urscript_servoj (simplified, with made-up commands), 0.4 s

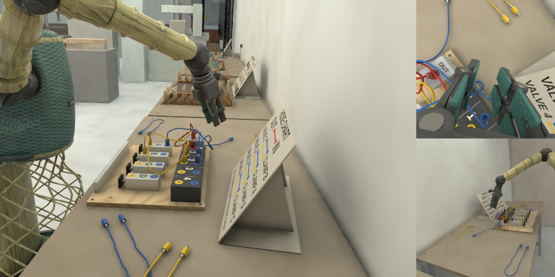R joints 138 41 37 106 -63 -45 10, 790 -218 178, 30 22 -93, 57 -82 -1, 30. Torso joints 582. Base. Camera 747 -1374 501, 1 94 -33, 100 -1 3
servoj([2.4039, 0.7170, 0.6477, 1.8501, -1.0951, -0.7911, 0.1677])
rq_move(186)
set_torso([0.582])
set_base([0.000, 0.000, 0.0000])

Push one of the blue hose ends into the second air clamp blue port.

servoj([2.4477, 0.4305, 0.5353, 1.7848, -1.0461, -0.7947, 0.8406])
